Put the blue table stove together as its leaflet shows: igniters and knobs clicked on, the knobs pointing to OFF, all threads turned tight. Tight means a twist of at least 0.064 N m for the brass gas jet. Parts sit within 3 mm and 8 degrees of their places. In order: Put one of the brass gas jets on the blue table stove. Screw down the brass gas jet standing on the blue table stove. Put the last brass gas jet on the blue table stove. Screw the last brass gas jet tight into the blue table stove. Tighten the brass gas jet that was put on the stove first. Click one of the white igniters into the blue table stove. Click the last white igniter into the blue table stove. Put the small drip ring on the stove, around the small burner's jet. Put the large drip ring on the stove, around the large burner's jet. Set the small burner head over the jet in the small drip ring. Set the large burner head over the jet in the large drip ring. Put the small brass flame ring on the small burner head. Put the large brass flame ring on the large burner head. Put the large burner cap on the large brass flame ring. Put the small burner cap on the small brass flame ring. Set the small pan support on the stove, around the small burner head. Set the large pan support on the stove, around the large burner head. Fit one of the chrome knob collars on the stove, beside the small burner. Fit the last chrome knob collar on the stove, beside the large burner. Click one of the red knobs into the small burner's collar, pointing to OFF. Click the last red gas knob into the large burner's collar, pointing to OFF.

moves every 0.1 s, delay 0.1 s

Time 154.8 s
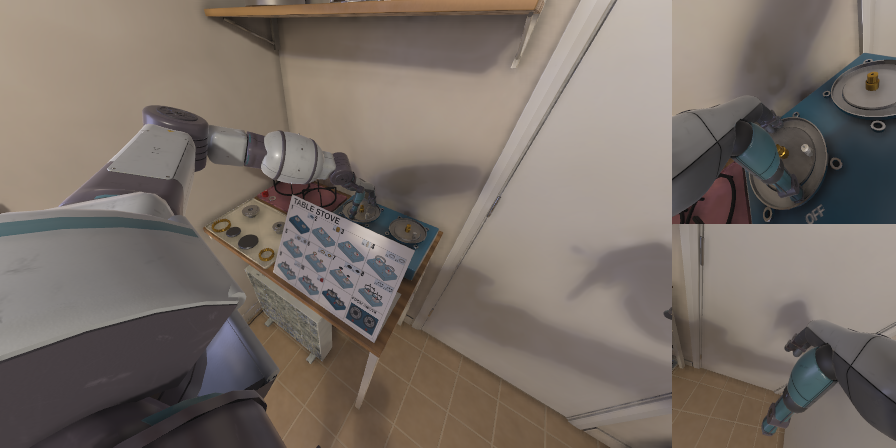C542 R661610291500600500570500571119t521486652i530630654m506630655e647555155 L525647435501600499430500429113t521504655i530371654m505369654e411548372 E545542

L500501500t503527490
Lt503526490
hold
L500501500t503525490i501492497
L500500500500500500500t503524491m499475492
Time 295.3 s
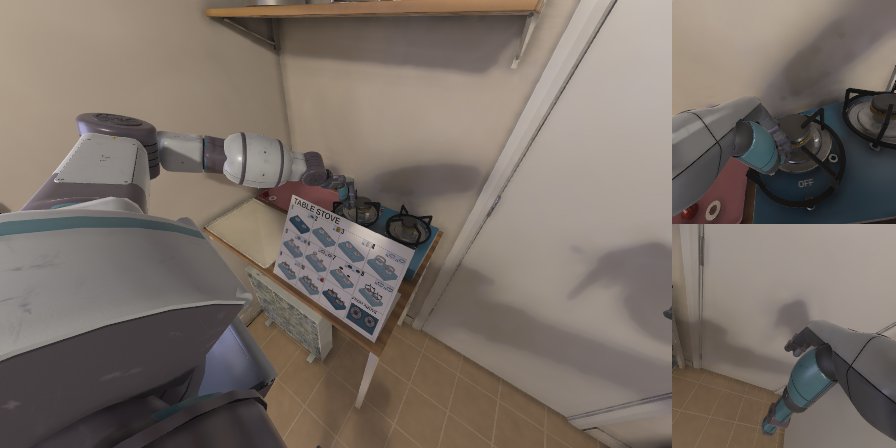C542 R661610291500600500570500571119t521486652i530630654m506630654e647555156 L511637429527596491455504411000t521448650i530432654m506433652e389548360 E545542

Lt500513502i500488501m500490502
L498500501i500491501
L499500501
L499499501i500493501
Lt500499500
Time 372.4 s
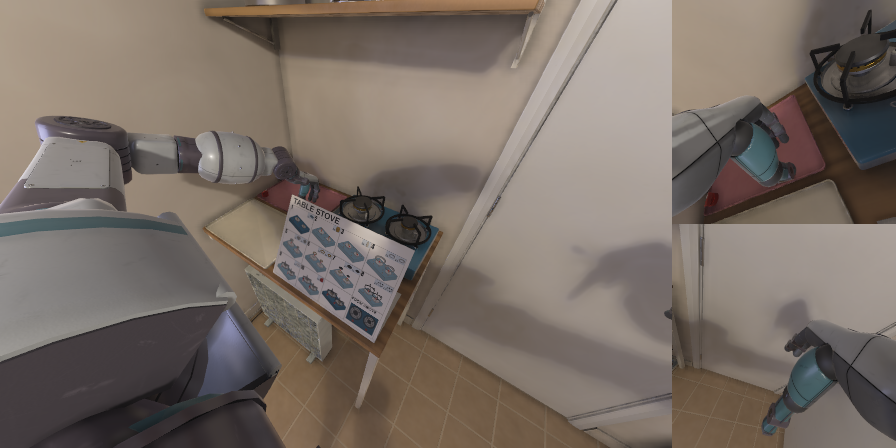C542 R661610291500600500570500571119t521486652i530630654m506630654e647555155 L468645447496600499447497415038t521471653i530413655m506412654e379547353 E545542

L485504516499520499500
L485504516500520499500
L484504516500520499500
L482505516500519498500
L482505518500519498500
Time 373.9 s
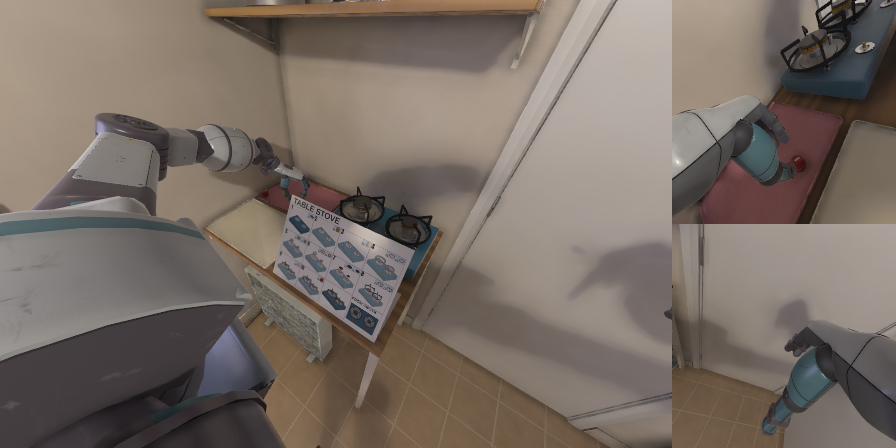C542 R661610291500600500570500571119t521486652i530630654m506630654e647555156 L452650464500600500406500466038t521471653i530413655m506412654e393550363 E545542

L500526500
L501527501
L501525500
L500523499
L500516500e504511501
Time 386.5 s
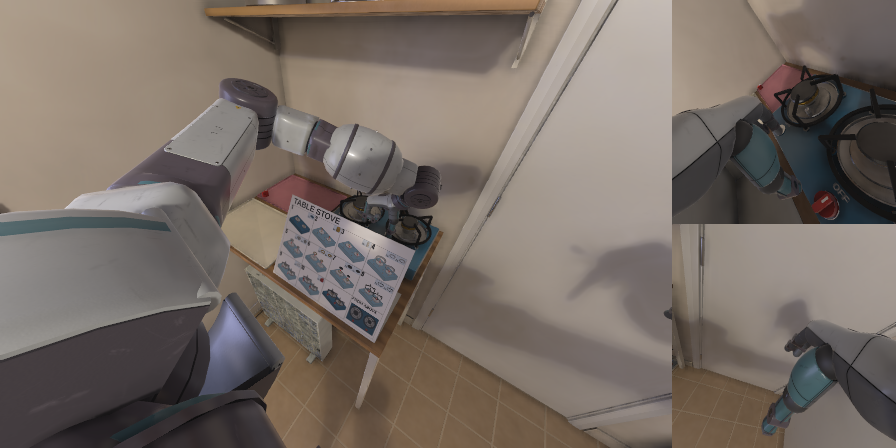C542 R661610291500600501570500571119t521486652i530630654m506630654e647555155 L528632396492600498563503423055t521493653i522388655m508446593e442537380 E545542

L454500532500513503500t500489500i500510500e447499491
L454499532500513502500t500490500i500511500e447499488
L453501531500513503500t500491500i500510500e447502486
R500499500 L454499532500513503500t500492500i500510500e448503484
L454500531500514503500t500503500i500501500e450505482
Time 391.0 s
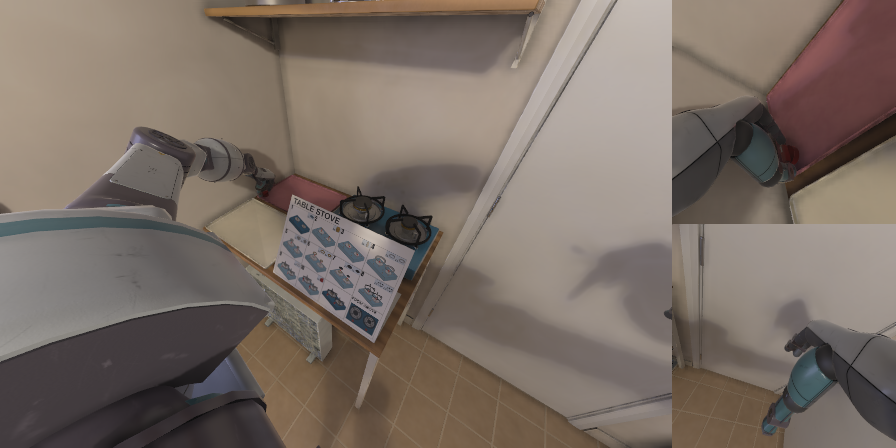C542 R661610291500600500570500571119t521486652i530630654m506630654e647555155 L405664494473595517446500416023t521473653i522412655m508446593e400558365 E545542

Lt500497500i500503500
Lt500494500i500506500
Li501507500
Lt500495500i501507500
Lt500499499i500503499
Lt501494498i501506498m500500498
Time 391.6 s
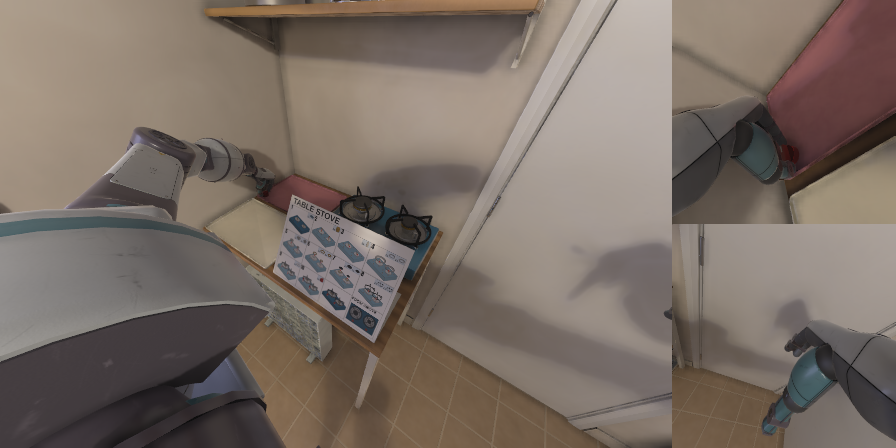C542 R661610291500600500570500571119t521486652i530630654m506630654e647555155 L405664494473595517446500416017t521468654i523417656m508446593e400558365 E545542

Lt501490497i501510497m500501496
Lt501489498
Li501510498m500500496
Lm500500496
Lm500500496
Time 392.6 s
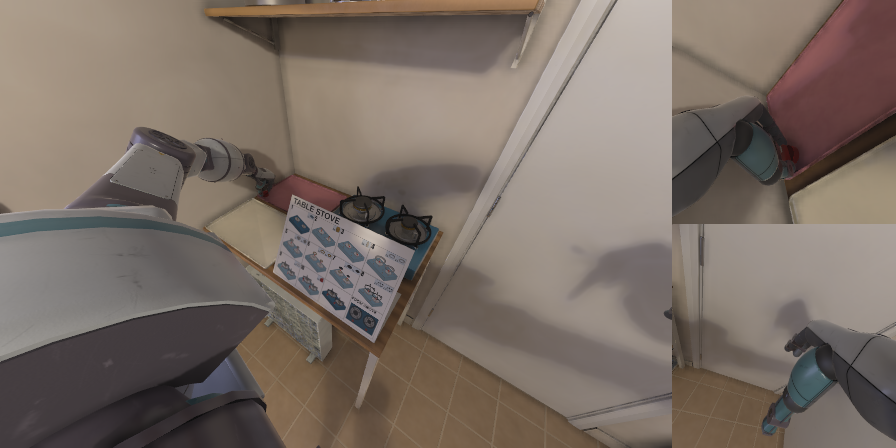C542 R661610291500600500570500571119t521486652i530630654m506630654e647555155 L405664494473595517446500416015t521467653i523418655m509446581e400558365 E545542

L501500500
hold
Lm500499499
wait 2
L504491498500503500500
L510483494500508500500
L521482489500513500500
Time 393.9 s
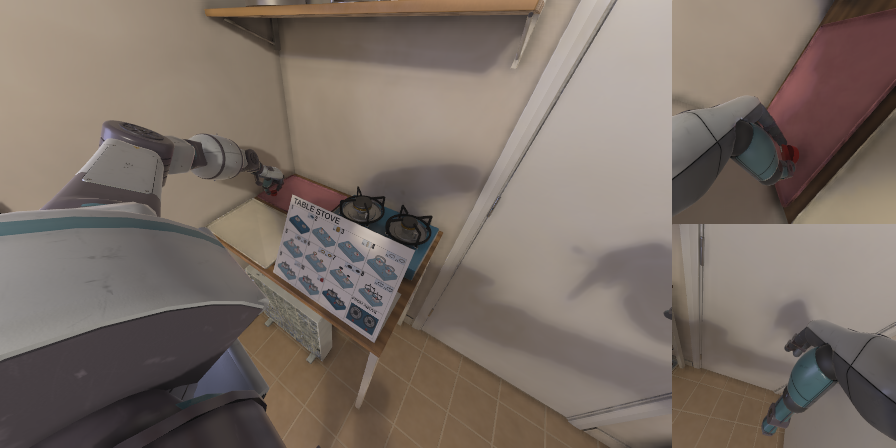C542 R661610291500600500570500571119t521486652i530630654m506630654e647555156 L421658487478594525424500435016t521467653i523418655m509444579e392553362 E545542

L533501482499519499500
L534501482499519500500
L533501483499517500500
L531502485500515500500
L524501488500511499500
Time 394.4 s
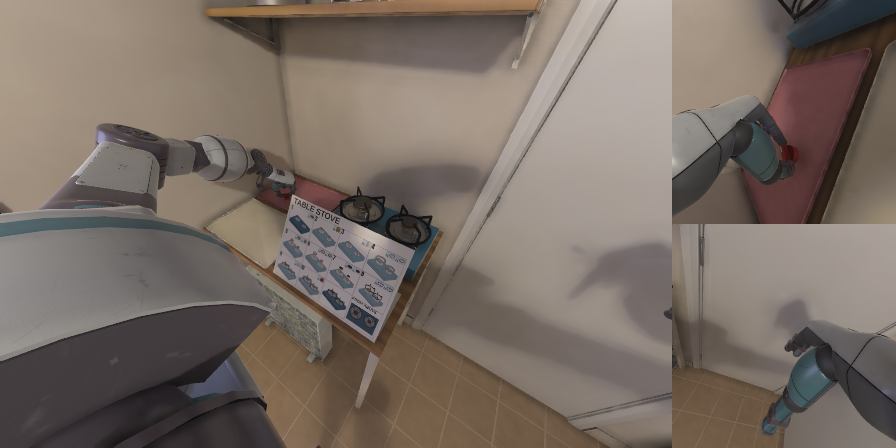C542 R661610291500600500570500571119t521486652i530630654m506630654e647555156 L439658478488595530407499464016t521467653i523418655m509444579e391554361 E545542

L518501491499507499500
L509500495499504500500
hold
hold
hold
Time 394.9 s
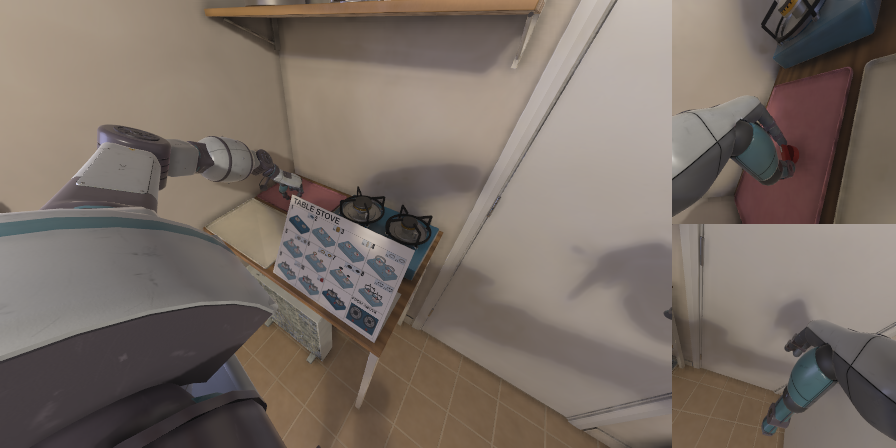C542 R661610291500600500570500571119t521486652i530630654m506630654e647555156 L445658475491595531404499474016t521467653i523418655m509444579e391554361 E545542

L500501499500500499500
L500503499502500498500
L499505498503499498500
L499506499
L499506500
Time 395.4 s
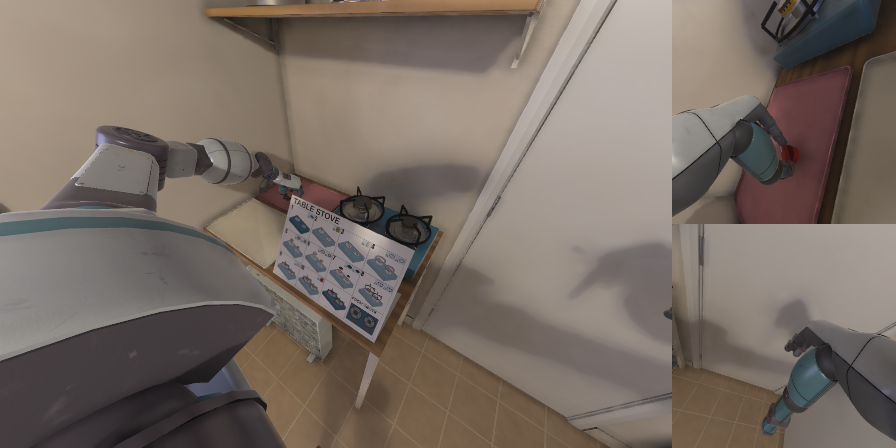C542 R661610291500600500570500571119t521486652i530630654m506630654e647555156 L445660475492594533404502473016t521467653i523418655m509444579e390555360 E545542

L500506500
L500507500
L500506500
L500504500e503499502
L500503499
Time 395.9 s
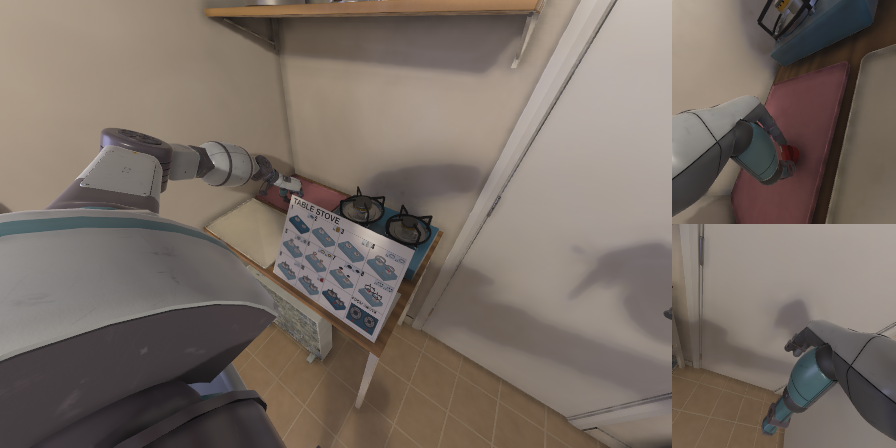C542 R661610291500600500570500571119t521486652i530630654m506630654e647555155 L445662475493594533404502473016t521467653i523418655m509444579e391556361 E545542

L500502500
L500504500
L500503500
L500502500
L500500500
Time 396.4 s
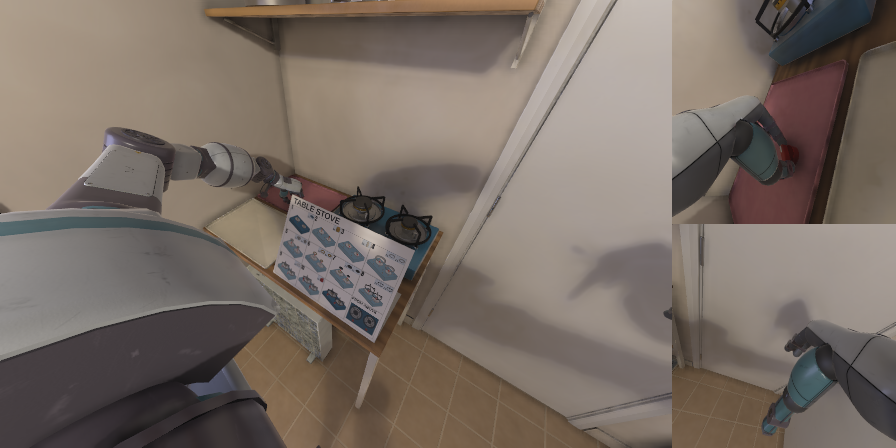C542 R661610291500600500570500571119t521486652i530630654m506630654e647555156 L445664475493594533404502473016t521467653i523418655m509444579e392556361 E545542

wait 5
Lt501493499i501507498
L500501500t500498500i500502500
Lt500501500i500499500
L500499500
L499494501t500501500i500499500
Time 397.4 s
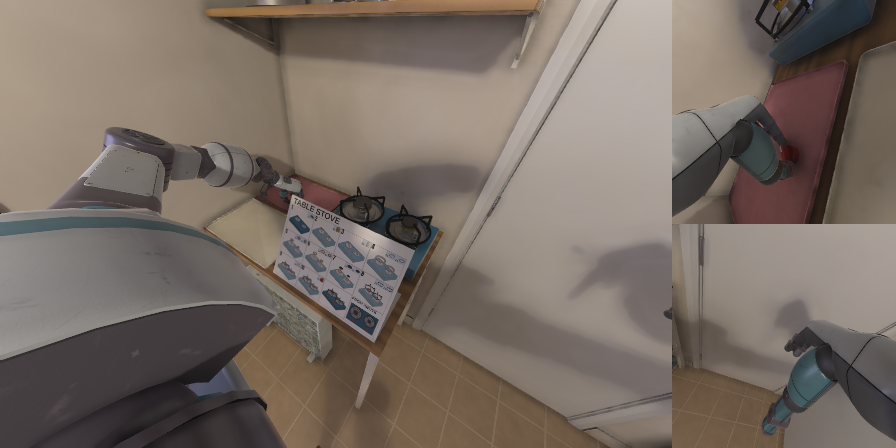C542 R661610291500600500570500571119t521486652i530630654m506630654e647555156 L445664475492594533404502473017t521468653i523417655m509444579e392556361 E545542

L500487501t500501500
L500482500t500503500i499497500
L500481499
L500487500m500501503
L500495500t501500500m500501507
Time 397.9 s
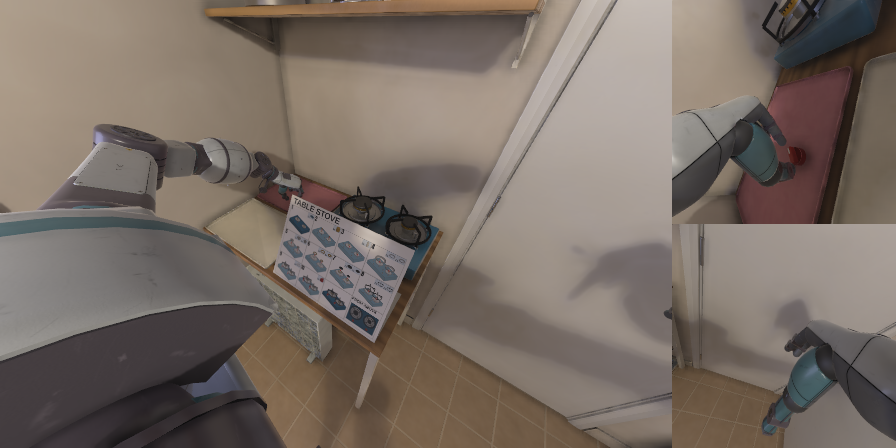C542 R661610291500600500570500571119t521486652i530630654m506630654e647555156 L445657475493594534404502473022t521472653i522413655m509444579e389553360 E545542

Lm500500507
Lm500500508
Lm500499505
Lt500501500i500498500
Lt500510502i501487502m499499514
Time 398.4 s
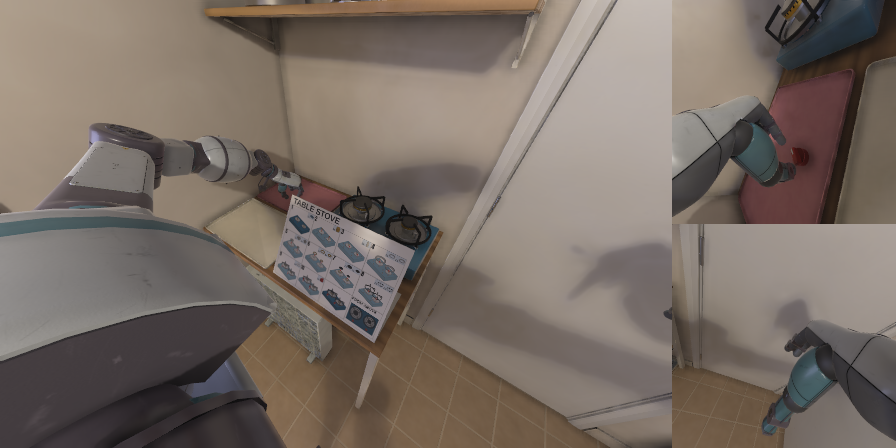C542 R661610291500600500570500571119t521486652i530630654m506630654e647555155 L445656475493594533404502473022t521471653i522413655m509445589e389553359 E545542

Lt500525502i500473501m498491538
Lt500533500i503467499m497457559
Lt501527498i506476498m498431548
Lt500519496i507485497m499443522
Lm501470502
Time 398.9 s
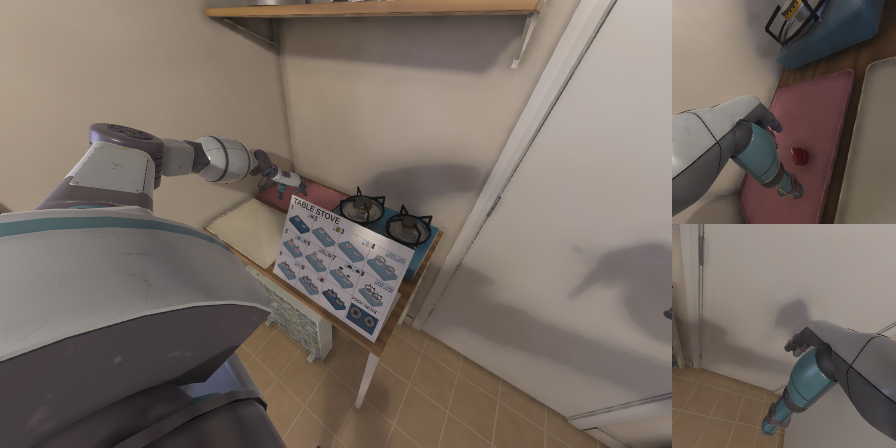C542 R661610291500600500570500571119t521486652i530630654m506630654e647555156 L445656475493594533404502473103t522507654i527376655m505391655e389553360 E545542

Lm500486499
Lt500502500m500492500
hold
hold
L500499500500495499500t500493502i500501501m500502500
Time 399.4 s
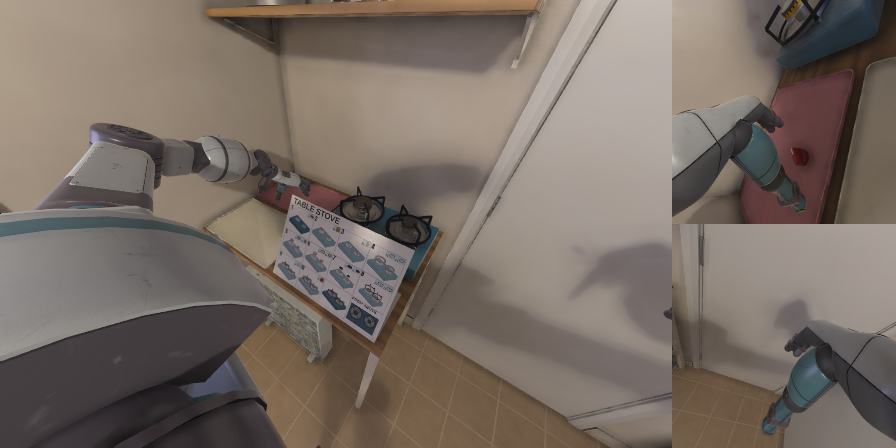C542 R661610291500600500570500571119t521486652i530630654m506630654e647555156 L445656475493594533404502473119t521514652i530371654m506370654e389553360 E545542

L501497501499490498500t500490502i500505501m500505500
L501496501498487497500t500488501i500507501m500508500
L501497501498486497500t500489500i500509500m500510500
L500498501498486497500t500490499i500510500m500511500
L501497501498487497500t500490500i500510500m500511500
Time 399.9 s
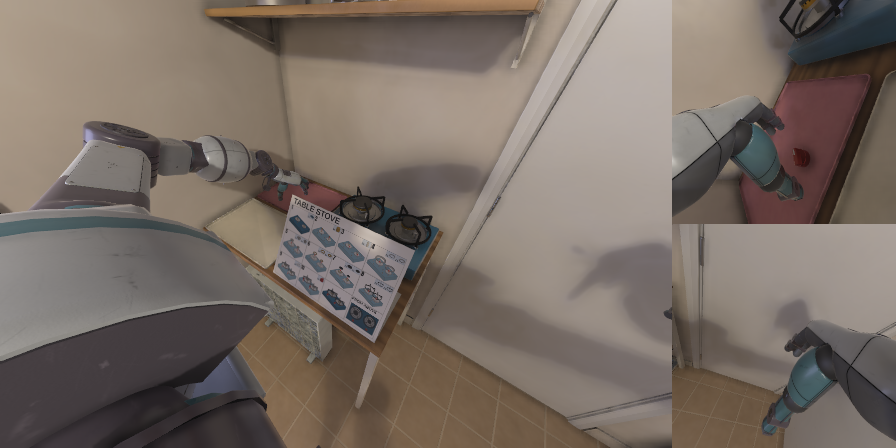C542 R661610291500600500570500571119t521486652i530630654m506630654e647555156 L445655475490595530410504457101t522500654i530379655m506378654e388552359 E545542

L501498500498487497500t500490500i500510500m500510500
L500498501498487497500t500490500i500510500m500510500
L500498501498486497500t500489500i500510500m500511500
L500497501498486497500t500490500i500510500m500511500
L501497501498487497500t500491500i500511500m500511500
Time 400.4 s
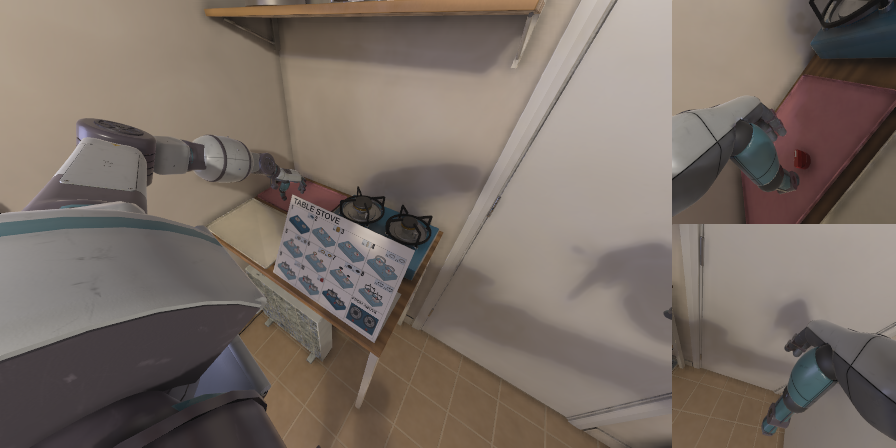C542 R661610291500600500570500571119t521486652i530630654m506630654e647555156 L446654475489597523424507435065t521483653i530398655m506398654e387550358 E545542

L500498501498487497500t500492500i500511500m500511500
L500498501498486497500t500497500i500506500m500506500
L500498501498486497500t500499500m500501500
L500498501498486497500t500501500i500501500m500501500
L500498501498487497500t500498500i500504500m500504500
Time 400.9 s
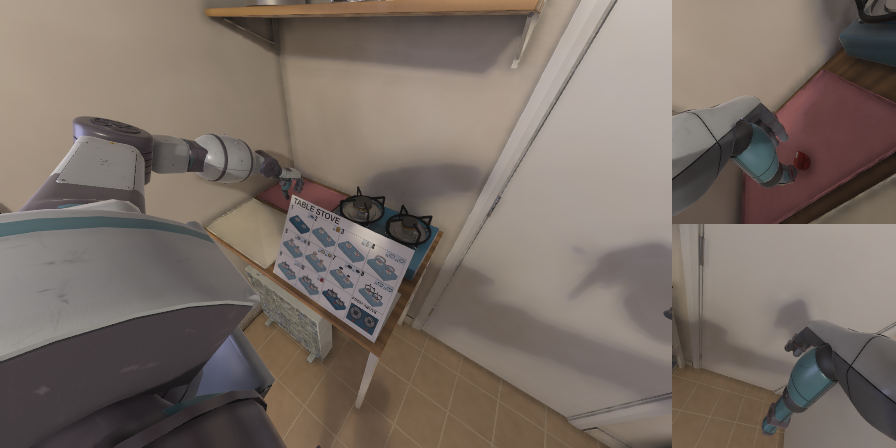C542 R661610291500600500570500571119t521486652i530630654m506630654e647555156 L446653475490598517442508419046t522475653i530409655m506408654e386550358 E545542

L500498501498487497500t500499500i500502500m500501500
L501498501498487497500t500494499i500504499m500502499
L501498501498486497500t500498500i500501500m500502500
L500498500498486498500t500498500i500502500m500501500
L500498500498486498500t500495499i500504500m500502500e503497502
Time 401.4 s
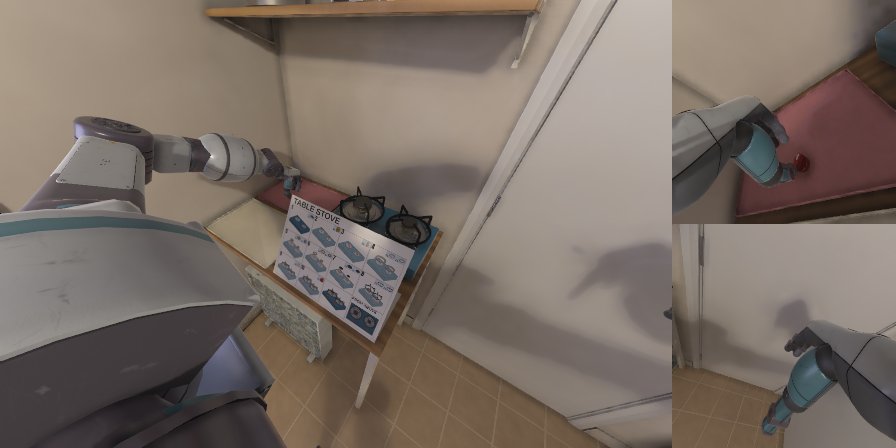C542 R661610291500600500570500571119t521486652i530630654m506630654e647555156 L446652475492599511461507408039t522471653i529413654m506412654e387550358 E545542

L500498501498487497500t500499500i501500500m500500501
L500497502498487497500t500501500i500498500m500501500
L499499500498487498500
L500499500498486498500i500499500
L501498501498486497500
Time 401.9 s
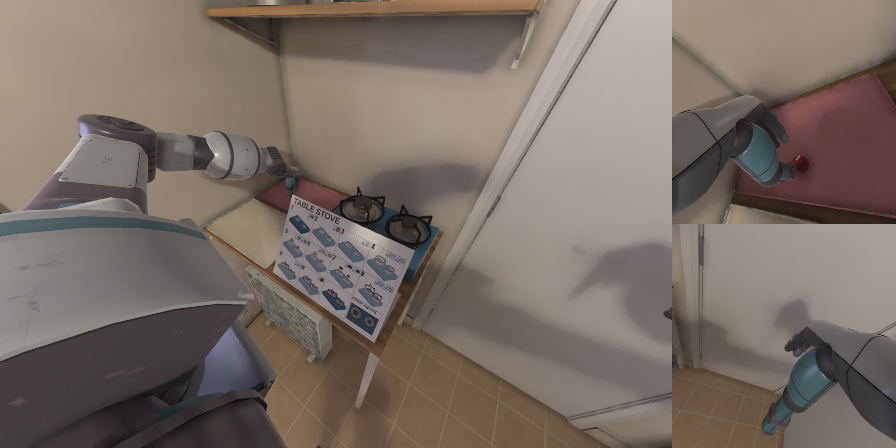C542 R661610291500600500570500571119t521486652i530630654m506630654e647555156 L446651475495600505486504401038t521471653i530413654m506413654e389549359 E545542

L501497501498487497500
L500498501498487497500
L500498500498487497500
L500497500498487498500
L500498500499492499500
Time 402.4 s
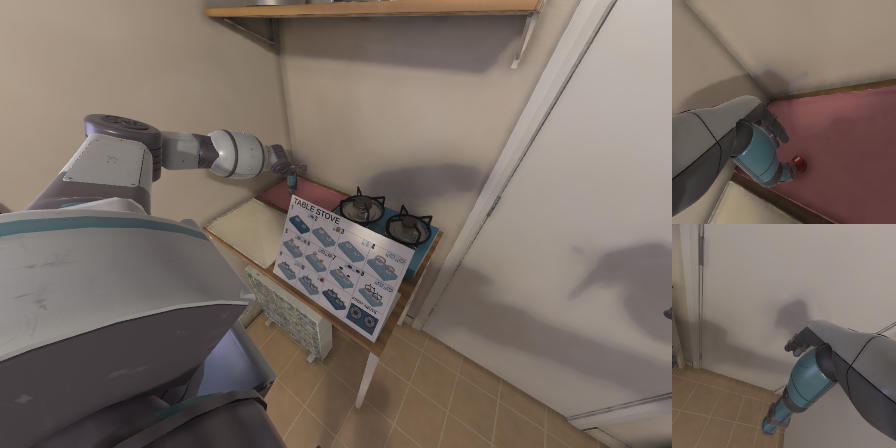C542 R661610291500600500570500571119t521486652i530630654m506630654e647555156 L446651476499600501508501400038t521471653i530413654m506413654e390549361 E545542

L500499501
hold
hold
hold
L500509500
L500518499499499500500
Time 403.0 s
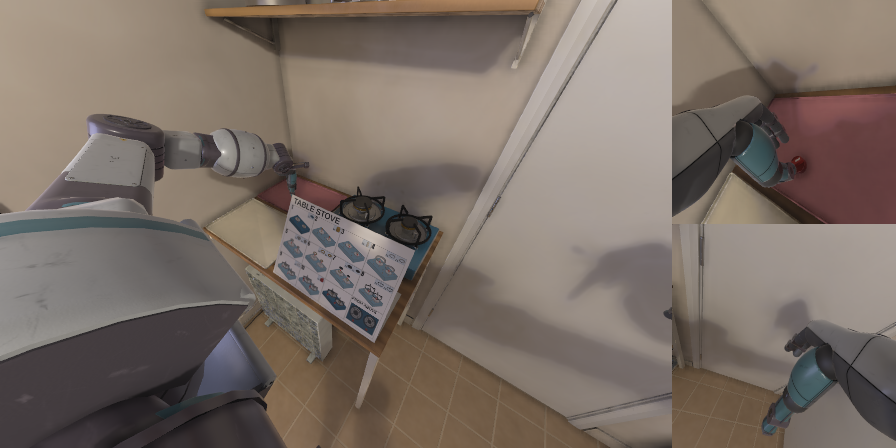C542 R661610292500600500570500571119t521486652i530630654m506630654e647555156 L446651476500600500515500401038t521471653i530413654m506413654e392549361 E545542

L500526499e511503507
L501527500
L500525501
L500521500
L500516499
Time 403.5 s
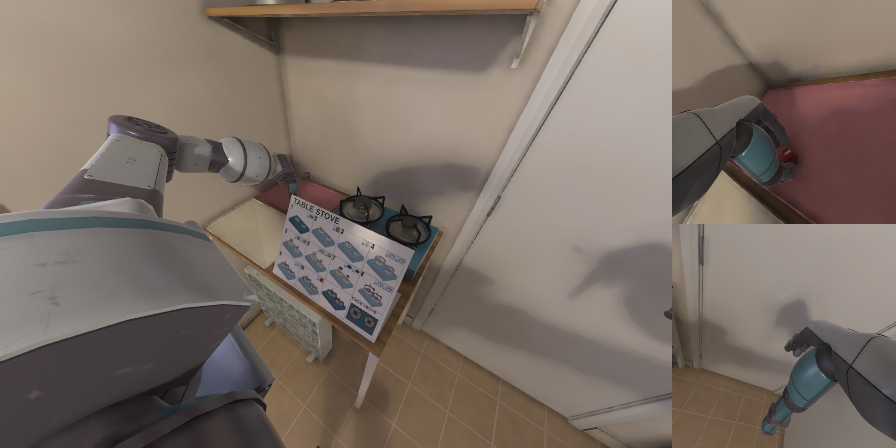C542 R661610291500600500570500571119t521486652i530630654m506630654e647555155 L446662475500600499516499401038t521471653i530413654m506413654e396551364 E545542

L500510500
L499505500
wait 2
Lt500499500i500501500m500501500
Lt500496500i500505500m500505500
Lt500492500i500508500m500508500
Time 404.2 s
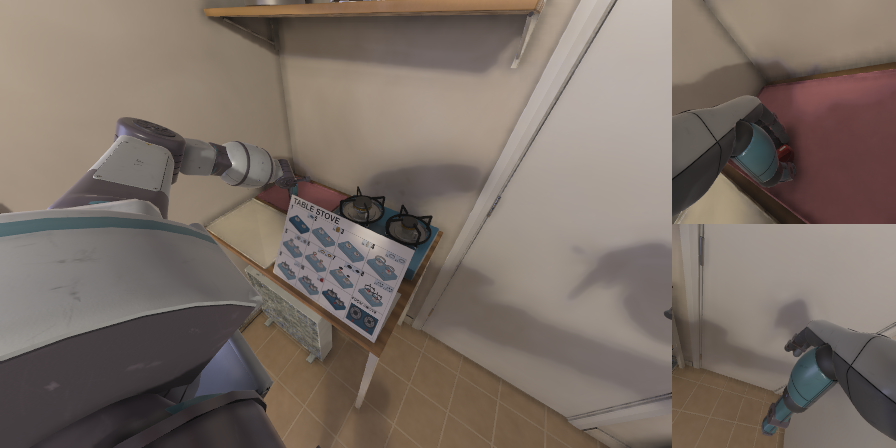C542 R661610291500600500570500571119t521486652i530630654m506630654e647555155 L446666475500600499516499401037t522471653i530413654m506414654e398553365 E545542

Lt500490500i500510500m500505500
Lt500497500i500505500m500505500
Lt500497499i500502499m500502499
L500501500t501485496i499509497m500505498
Lt503474492i499515495m500507497
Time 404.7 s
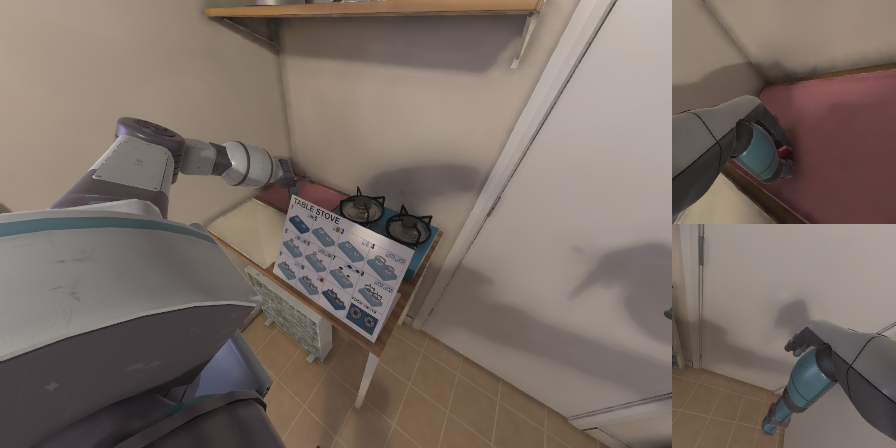C542 R661610291500600500570500571119t521486652i530630654m506630654e647555155 L446666475500600499516499401026t521466653i530420655m506420654e398553365 E545542

Lt503472490i500517494m500508496
Lt503472491i500519494m501511496
Lt503476493i500517495m501510497
Lt502482495i499513496m501508497
Lm500508497
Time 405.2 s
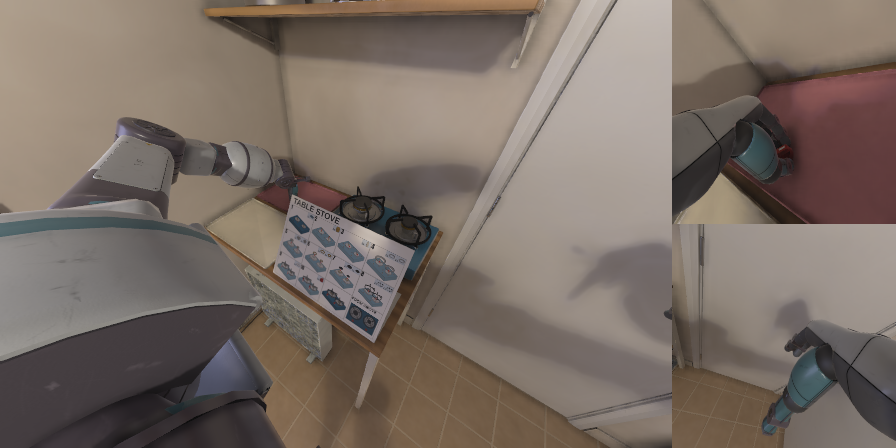C542 R661610291500600500570500571119t521486652i530630654m506630654e647555155 L446666475500600499516499401023t521464653i531421654m506420654e398553365 E545542

Li499512496
L501496495t503480494
L503488487500498500500
L505479477500495500500
L507471469500493500500
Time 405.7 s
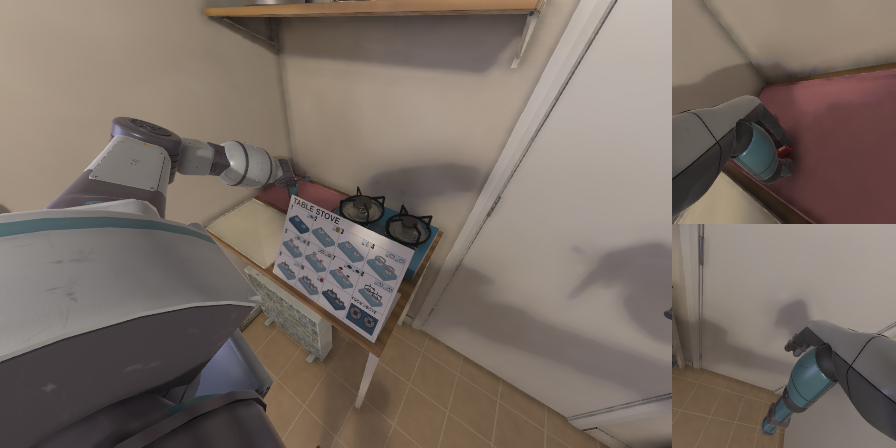C542 R661610291500600500570500571119t521486652i530630654m506630654e647555155 L447663472500600500518500402023t521464653i530421654m506420654e393551362 E545542

L509467463500492500500t503478493i499514495m501509497
L510465461499492500500t504475492i499516495m501510497
L510466460499491501500t504472491i499517494m501511496
L510465461499490501500
L513467460499489500500
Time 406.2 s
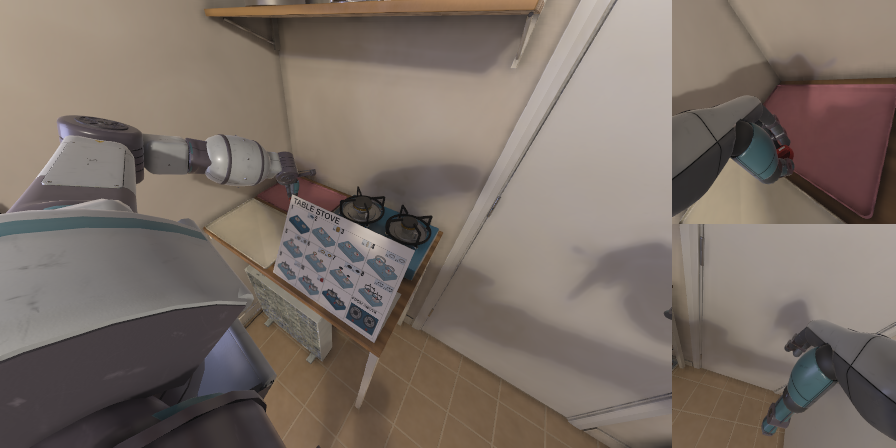C542 R661610291500600500570500571119t521486652i530630654m506630654e647555156 L451648456500600501530501405023t521464653i530421654m506420654e383548355 E545542

L519469461499489500500
L527475462498489500500
L535481464498489501500
L541488468498489501500
L546494471499489501500e532498524
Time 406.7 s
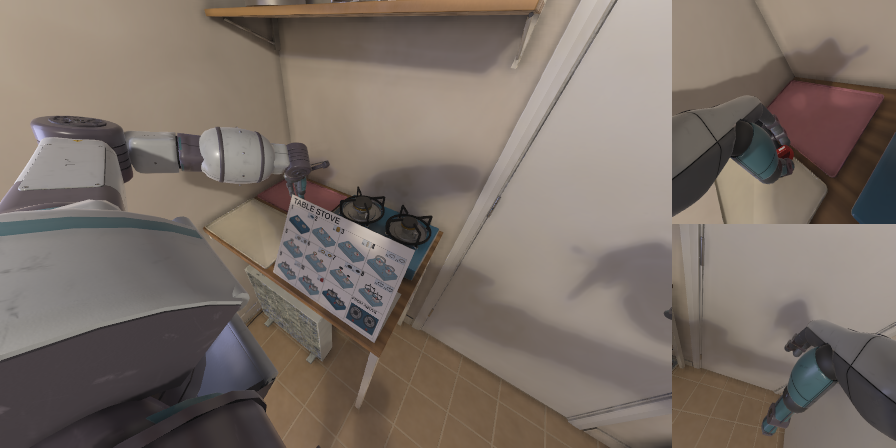C542 R661610291500600500570500571119t521486652i530630654m506630654e647555156 L464633435501600501550500413023t521464653i530421654m506420654e382547355 E545542

L548497473499489500500e539496527
L550498475499489500500
L550501475498490501500
L551501475499490501500
L549503477499491500500
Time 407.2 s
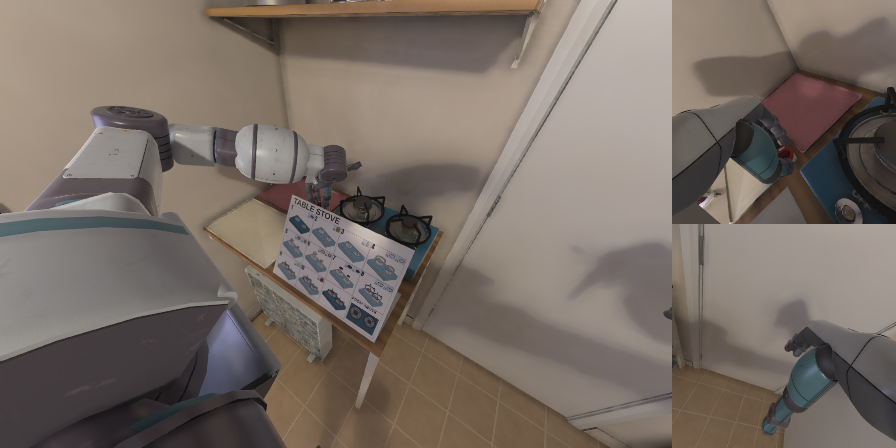C542 R661610291500600500570500571119t521486652i530630654m506630654e647555156 L485631423501600501564500423023t521464653i530421654m506420654e398546365 E545542

L545507478499492500500e546501520
L537513482499494501500
L527518487499496501500
L516521492499498500500
L507519496
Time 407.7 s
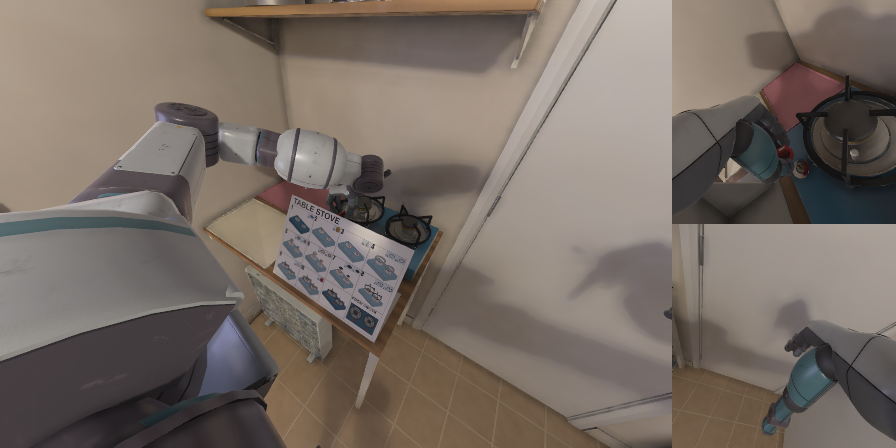C542 R661610291500600500570500571119t521486652i530630654m506630654e647555156 L505636413500600500573500431023t521464653i530421654m506420654e418547375 E545542

L501513499t504478494i500513496m500509497
L499506500t504481495i500511497m500508497
hold
Lt503480494
hold
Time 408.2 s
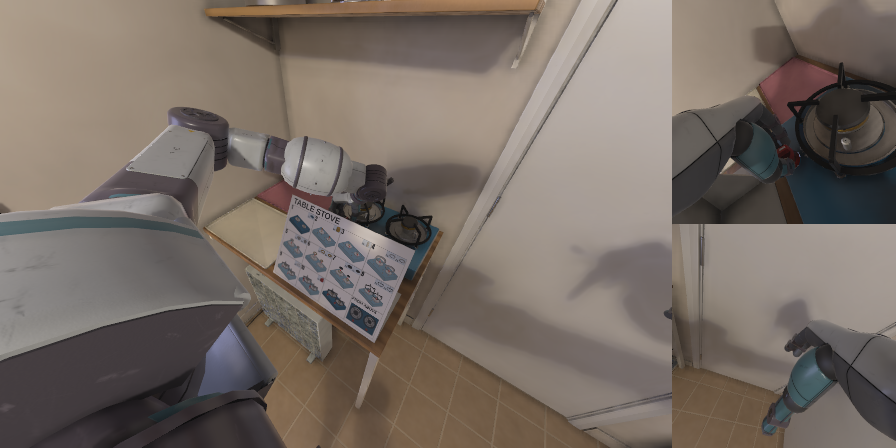C542 R661610291500600500570500571119t521486652i530630654m506630654e647555156 L507642412500600500573500432023t522464653i530421654m506420654e421550375 E545542

L500500501500499500500
L501502501498496502500
L502504501497494504500
L502505501497495503500
L502505501
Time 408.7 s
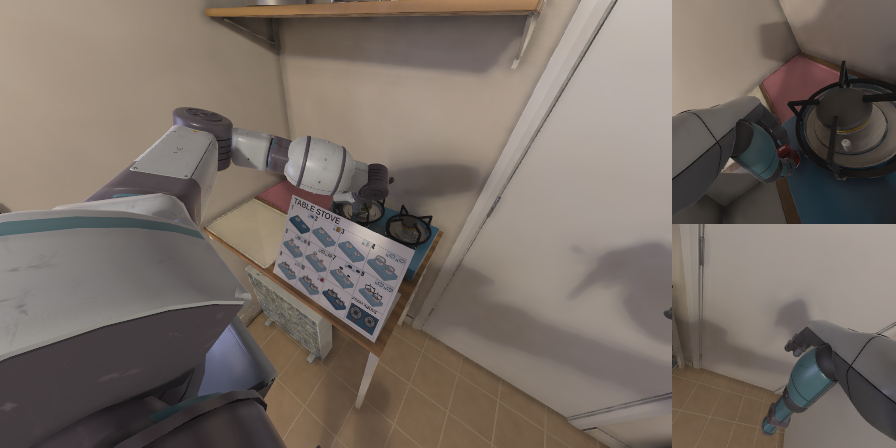C542 R661610291500600500570500571119t521486652i530630654m506630654e647555156 L508643412497600497577500436023t522464653i530421654m506420654e426550376 E545542

L500504500
L499504499
L499504500
L500505500
L500505500
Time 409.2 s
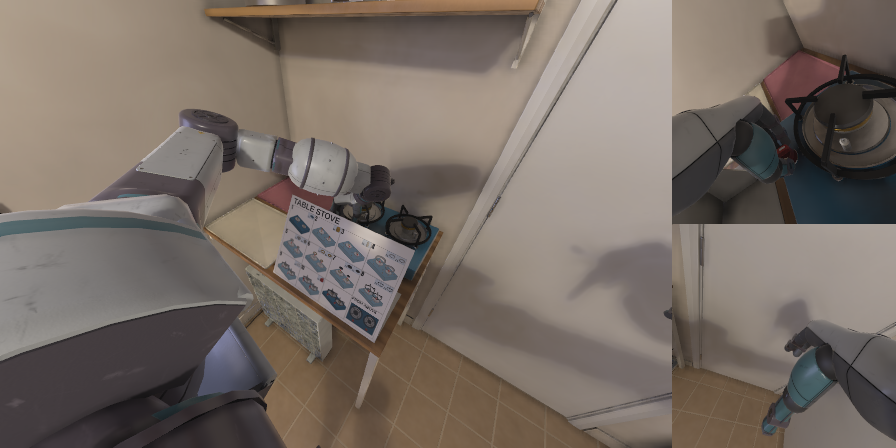C542 R661610291500600500570500571119t521486652i530630654m506630654e647555156 L508644412497600496577500437023t522464653i530421654m506420654e426551377 E545542

L500505500
L500504500
L500503500
L500503500
L500504500t502479494i499513496
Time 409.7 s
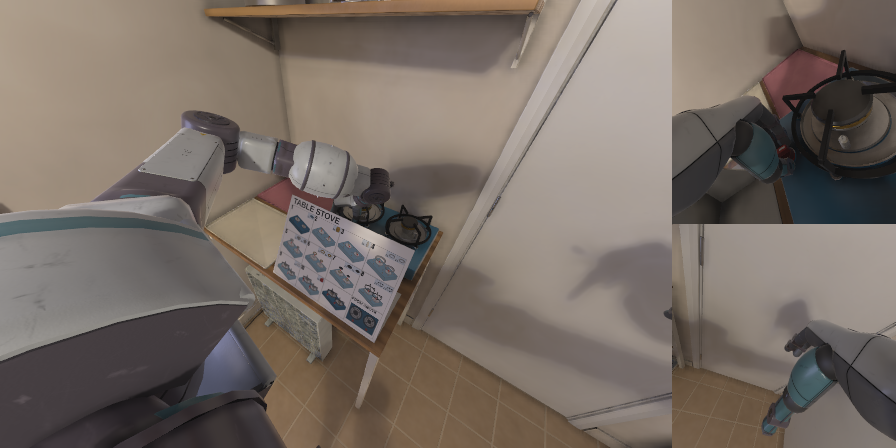C542 R661610291500600500570500571119t521486652i530630654m506630654e647555156 L508647412497600496577500437023t522464653i530421654m506420654e426552377 E545542

L500505500t503476492i499515495m500509496e503498501
L500506500t503474491i499517494m500510496
L500506500t503472490i499517494m501510496
L500507500t503473491
L499507500
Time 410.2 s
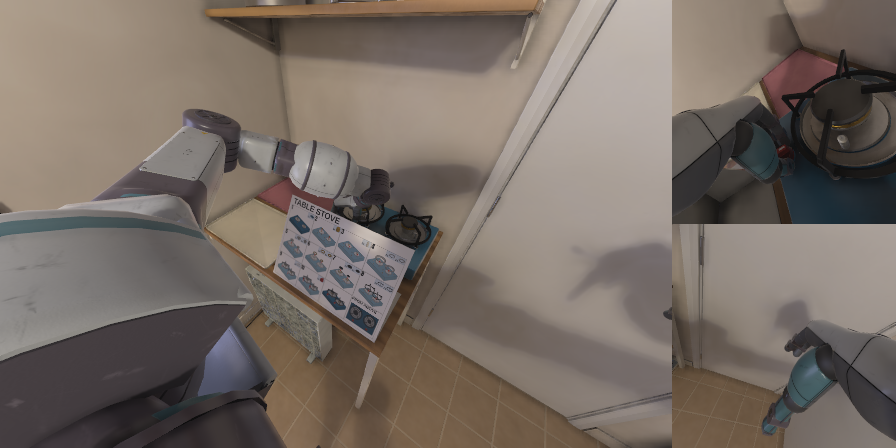C542 R661611291500600500570500571119t521486652i530630654m506630654e647555156 L508647413497600497578500437022t522464653i530421654m506421654e427551377 E545542

R500500501 L500501501
L500500500
L500501500
hold
hold
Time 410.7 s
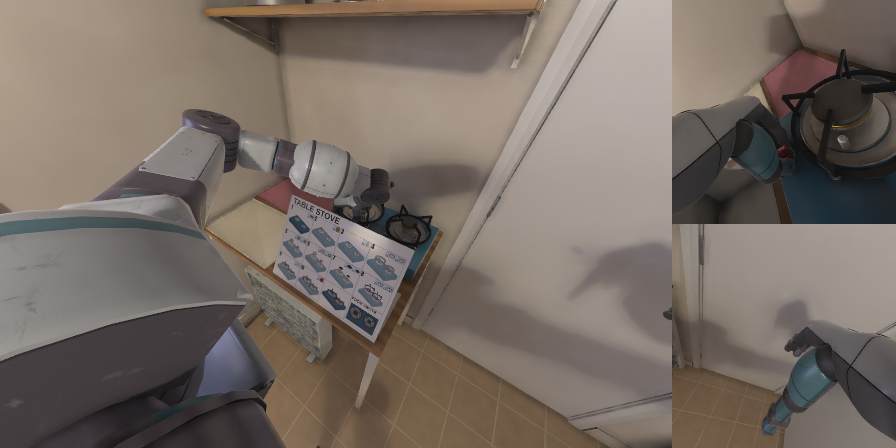C542 R661610291500600500570500571119t521486652i530630654m506630654e647555155 L507647412497600496578500437022t522464653i530422654m506421654e427551377 E545542

hold
L500502500t501479493i500513496m500508497
Lt500493498i500504499m500503499
Lt500501500i500499500m500499500
L500500500
L500493500
L501484499t500499500i499500500m500499500
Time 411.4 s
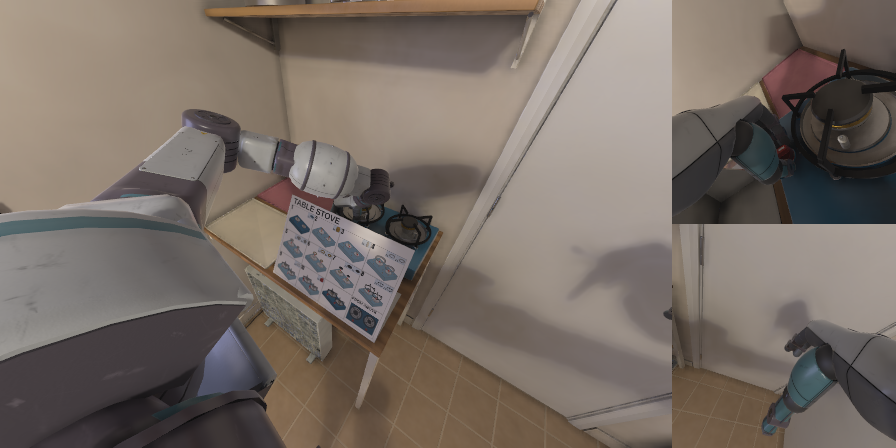C542 R661610291500600500570500571119t521486652i530630654m506630654e647555156 L507647412497600496577500437026t522466653i530420654m506419654e427551377 E545542

R500500500 L503474498t500502500i500498500m500497500
L505469496t500505500i500494500m500494500
L506472495t499505500
L507479494e503491501
L505489496i500498500
